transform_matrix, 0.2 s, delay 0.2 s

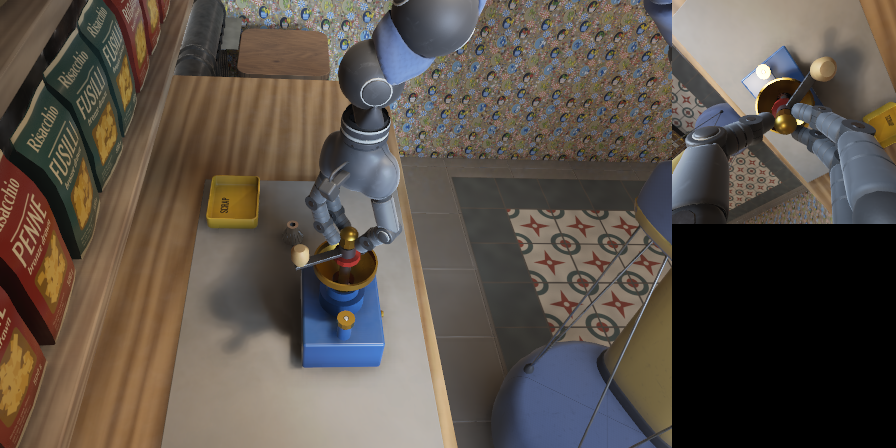R 792 -154 243, 1 0 -100, 54 -84 0, 20, tips 0 -23 175, 15 19 177, -15 20 177. Camera 1049 344 843, -29 -63 -72, -93 36 7
matrix: 0.845 0.535 0.008 0.792 0.535 -0.845 0.001 -0.154 0.007 0.003 -1.000 0.243; gripper: 0.020; thumb: 0.000 -0.023 0.175; index: 0.015 0.019 0.177; middle: -0.015 0.020 0.177

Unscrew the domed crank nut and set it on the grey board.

matrix: 0.963 -0.269 0.006 0.793 -0.269 -0.963 -0.002 -0.154 0.007 0.000 -1.000 0.244; gripper: 0.021; index: 0.015 0.020 0.177; middle: -0.015 0.019 0.177
